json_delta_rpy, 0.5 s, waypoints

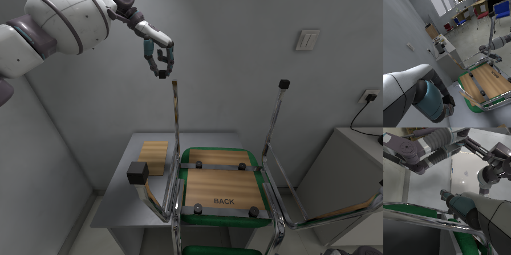R 441 -319 696, 62 69 -37, -61 72 33, 0, tips 83 118 98, 33 101 130, 7 105 137. L 862 115 1216, 0 -1 -100, -5 100 -1, 8, tips 22 -38 153, 24 -77 155, 9 -56 78. Base. Head 0 35. Camera 227 0 1400, 81 0 -58, 0 -100 0

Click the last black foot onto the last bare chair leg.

{"right": {"position": {"x": 0.0, "y": 0.0, "z": 0.3}, "thumb": {"thumb_x": 0.8, "thumb_y": 0.0, "thumb_z": 0.3}, "index": {"index_x": 0.3, "index_y": 0.2, "index_z": 0.4}, "middle": {"middle_x": 0.0, "middle_y": 0.2, "middle_z": 0.0}}, "left": {"position": {"x": -21.2, "y": -46.4, "z": 44.3}, "rotation": {"roll": 0.3, "pitch": -0.2, "yaw": -6.0}, "grip": 0.00, "thumb": {"thumb_x": 5.0, "thumb_y": -28.0, "thumb_z": -10.1}, "index": {"index_x": 4.3, "index_y": 28.0, "index_z": -11.0}, "middle": {"middle_x": 0.0, "middle_y": 0.0, "middle_z": -0.1}}, "base": {"forward": 0.1, "left": 0.0, "turn_left": 0.0}}
